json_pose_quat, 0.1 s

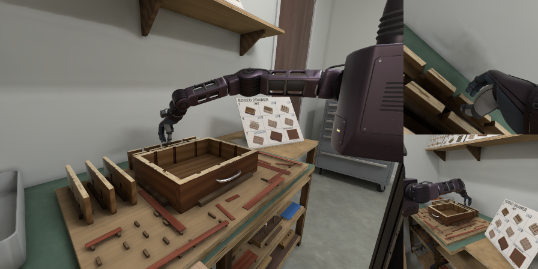R 697 -68 102, 0 0 -100, 94 -35 0, 25, tips 13 21 105, 20 58 105, 5 58 105, -9 34 55, -18 33 50. Base. Camera 225 543 322, 43 -87 -25, -90 -44 0
{"arm": {"position": [0.697, -0.068, 0.102], "rotation": [0.000, -0.821, -0.571, -0.002], "gripper": 0.025, "thumb": [0.013, 0.021, 0.105], "index": [0.020, 0.058, 0.105], "middle": [0.005, 0.058, 0.105], "ring": [-0.009, 0.034, 0.055], "little": [-0.018, 0.033, 0.050]}, "base": [0.000, 0.000, 0.000]}

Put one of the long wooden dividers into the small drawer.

{"arm": {"position": [0.697, -0.068, 0.084], "rotation": [0.001, -0.821, -0.571, -0.002], "ring": [-0.009, 0.034, 0.056]}}
